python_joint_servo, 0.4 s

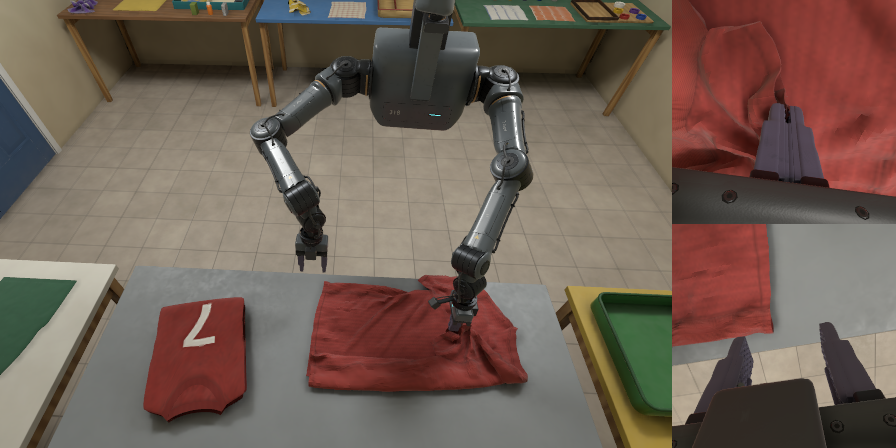R joints 72 43 -76 83 -83 -18 122, 565 -287 943, 14 1 -99, 7 -100 0, 60. L joints 82 6 -123 39 -56 14 -135, 660 171 839, 13 1 -99, -99 -5 -13, 3. Torso joints 462. Base. Camera 1213 -123 1937, -64 -9 -76, -13 99 0
right.servo_j([1.261, 0.757, -1.320, 1.445, -1.456, -0.306, 2.126])
right.gripper.move(0.060)
left.servo_j([1.425, 0.110, -2.139, 0.686, -0.970, 0.238, -2.355])
left.gripper.move(0.003)
torso.move(0.462)
base.move(0.000, 0.000, 0.000)

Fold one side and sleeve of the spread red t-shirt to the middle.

left.servo_j([1.484, 0.178, -2.101, 0.815, -0.979, 0.171, -2.313])
left.gripper.move(0.000)
base.move(0.000, 0.000, 0.001)
